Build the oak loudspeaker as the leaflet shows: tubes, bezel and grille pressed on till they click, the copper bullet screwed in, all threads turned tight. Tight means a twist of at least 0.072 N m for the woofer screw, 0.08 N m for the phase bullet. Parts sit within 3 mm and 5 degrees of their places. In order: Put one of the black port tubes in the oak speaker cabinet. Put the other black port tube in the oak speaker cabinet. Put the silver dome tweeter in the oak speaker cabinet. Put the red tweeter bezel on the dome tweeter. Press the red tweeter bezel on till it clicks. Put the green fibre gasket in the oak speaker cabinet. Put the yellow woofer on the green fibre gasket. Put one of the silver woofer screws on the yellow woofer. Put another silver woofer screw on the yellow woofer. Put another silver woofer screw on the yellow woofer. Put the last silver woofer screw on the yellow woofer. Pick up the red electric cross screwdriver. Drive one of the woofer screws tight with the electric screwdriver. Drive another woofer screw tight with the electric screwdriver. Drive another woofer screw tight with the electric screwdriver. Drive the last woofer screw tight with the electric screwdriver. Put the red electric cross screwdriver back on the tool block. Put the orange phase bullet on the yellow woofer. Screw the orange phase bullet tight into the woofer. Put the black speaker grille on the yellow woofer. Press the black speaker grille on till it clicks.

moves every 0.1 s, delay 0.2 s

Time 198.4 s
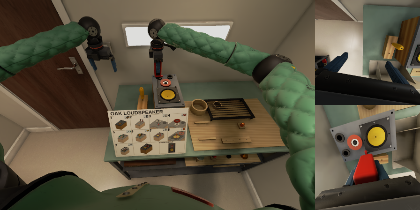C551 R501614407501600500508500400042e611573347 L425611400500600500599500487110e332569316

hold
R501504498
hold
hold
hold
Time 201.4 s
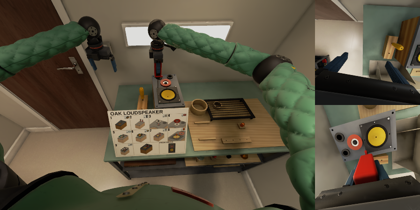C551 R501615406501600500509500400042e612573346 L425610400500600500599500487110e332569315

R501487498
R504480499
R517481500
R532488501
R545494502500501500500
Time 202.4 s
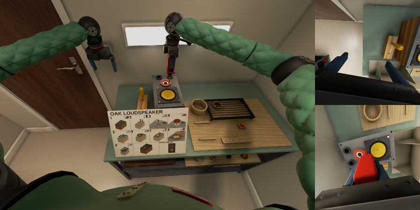C551 R524609408501600500509500400042e629570338 L425610400500600500599500487110e331569315

R512502500
R507503499
R503501499
hold
hold
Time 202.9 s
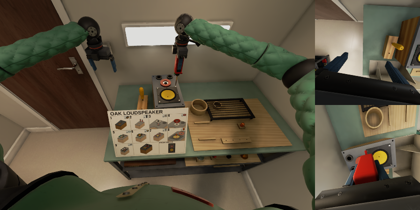C551 R532611409501600500508500400042e634571335 L425611400500600500599500487110e332569315

hold
hold
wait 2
R500498498
hold
hold
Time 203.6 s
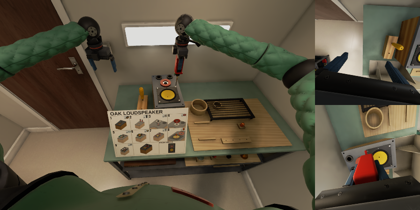C551 R532611409501600500508500400042e634571335 L425611400500600500599500487110e332569315

hold
R501499499
R501500499
R502501500
R502501500
R501502499
R501502498
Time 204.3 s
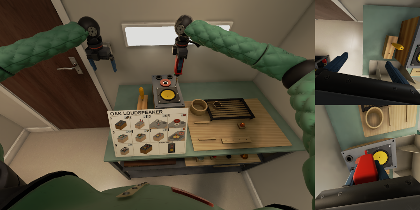C551 R532612410501600500508500400042e634572335 L425611400500600500599500487110e332569315

R501502498
R501502499500501500500
R501503499
R501503499
hold
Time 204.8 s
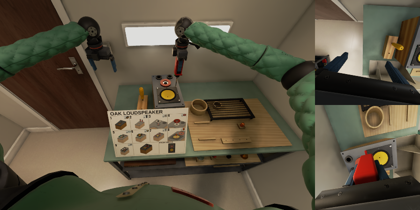C551 R532614410501600500508500400042e633573335 L425611400500600500599500487110e332569315

R501503499
hold
hold
hold
R502503499
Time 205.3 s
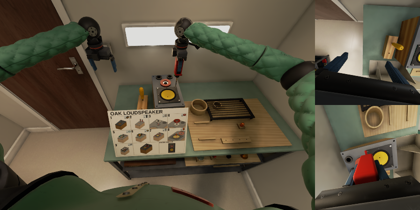C551 R532614410502600500508500400042e633573336 L425611400500600500599500487110e332570316

hold
hold
hold
R501503499
hold
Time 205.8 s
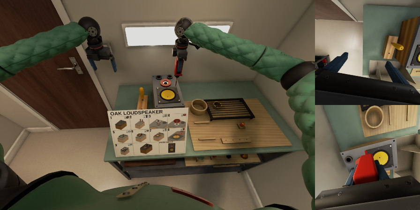C551 R532614410501600500508500400042e633573336 L425611400500600500599500487110e332569316

hold
R502503499501501500500
hold
hold
R501503498
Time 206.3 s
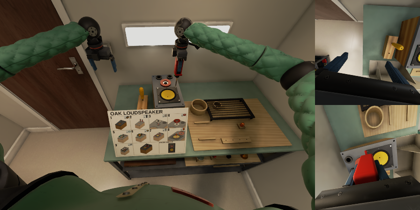C551 R532614410501600500507500400042e633573336 L425611400500600500599500487110e332569316

hold
R501503499
hold
hold
hold
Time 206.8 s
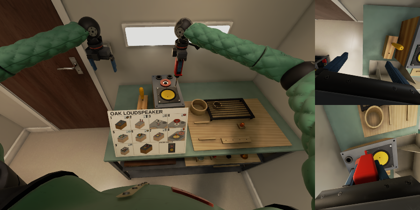C551 R532614410501600500507500400042e633573336 L425611400500600500599500487110e332569316

R502503499
hold
hold
hold
R501503499
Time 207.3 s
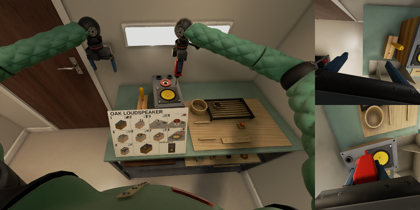C551 R532614410501600500507500400042e633573336 L425611400500600500599500487110e332569316

hold
R501503499501501500500
hold
hold
R502503499
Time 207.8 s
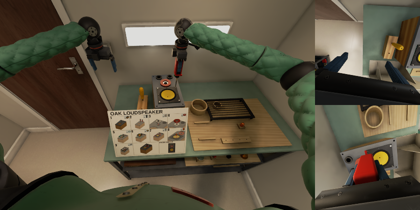C551 R532614410501600500506500400042e633573336 L425611400500600500599500487110e332569316

hold
hold
hold
R501503499
hold
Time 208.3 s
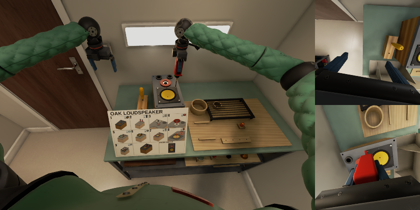C551 R532615410501600500506500400042e633573336 L425611400500600500599500487110e332569316

hold
hold
hold
hold
hold
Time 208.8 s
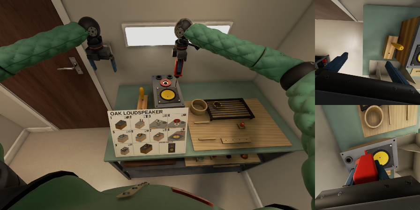C551 R532615410501600500506500400042e633573336 L425611400500600500599500487110e332569316

R502503499501501500500
hold
hold
hold
R501498499500500500500
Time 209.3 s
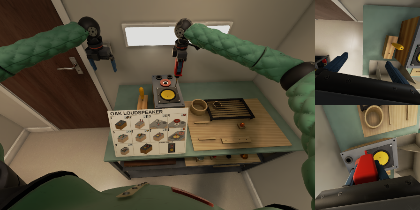C551 R532615410501600500506500400042e633573336 L425611400500600500599500487110e332569316

hold
hold
hold
hold
R501496498501500500500
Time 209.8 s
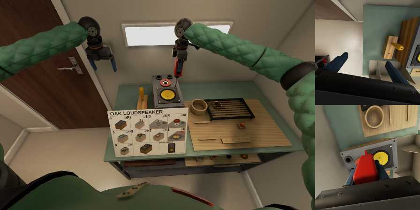C551 R532615410501600500508500400042e633573335 L425611400500600500599500487110e332569315

R501493498501499500500
R501487498500499500500
R501481496
R502479482
R504488466501500500500
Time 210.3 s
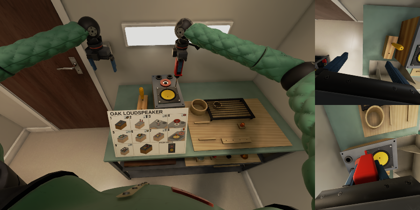C551 R532613409501600500509500400042e634572335 L425611400500600500599500487110e331569315

R506493456
R507497452
R506499454e515504488
R504500459e513501490
R503500468e508503493
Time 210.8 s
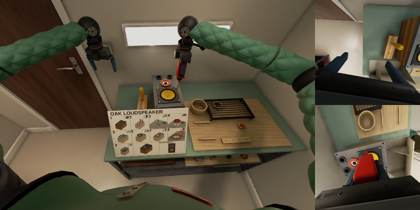C551 R534609389501600501509501400042e643573329 L425610400500600500599500487110e331569316

R502502477500501500500
R502502486
R502503493
hold
R501500498
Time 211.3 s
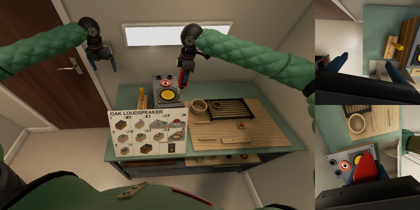C551 R535610379501600501508501400042e648574325 L425611400500600500599500487110e331569315

hold
hold
R501499498
R501500498
R501501498
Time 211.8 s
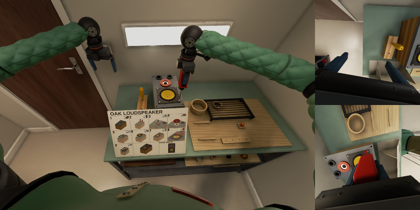C551 R535611378501600501508501400042e648574325 L425611400500600500599500487110e331569315

R501501498
R501502498
R501503498
R501503498
R501502498
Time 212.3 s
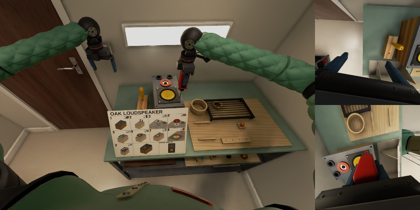C551 R535613378501600501508501400042e648575324 L425611400500600500599500487110e331569315

R501502499
R501503499
hold
hold
R501504499
